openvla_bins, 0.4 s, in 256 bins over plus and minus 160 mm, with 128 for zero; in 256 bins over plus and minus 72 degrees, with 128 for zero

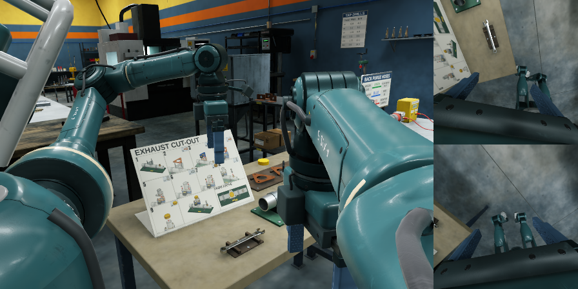R 120 156 379, 4 96 28, 15 27 -95, 110. L -4 13 727, 4 96 28, 15 27 -95, 110. Base. Camera 554, -4 -96 -28

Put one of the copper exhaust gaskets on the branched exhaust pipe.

128 128 128 128 128 128 255 128 128 128 128 128 128 255 220 92 148
